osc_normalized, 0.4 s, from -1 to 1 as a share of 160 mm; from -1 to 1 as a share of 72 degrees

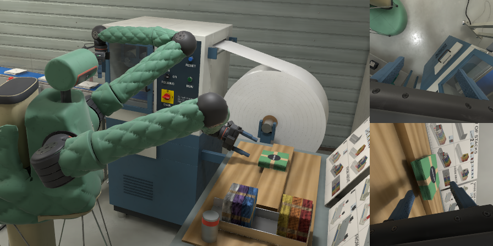R 819 158 96, 88 -36 -31, 29 -12 95, 75. L 80 649 282, 0 0 -100, 0 100 0, 110. Base. Camera 452 -1373 837, 4 92 -38, 100 -3 4

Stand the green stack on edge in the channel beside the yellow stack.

[0.152, -0.065, -0.120, -0.039, -0.097, 0.000, -0.36, 0.000, 0.000, 0.000, 0.000, 0.000, 0.000, -1.00, 0.000, 0.000, 0.000]
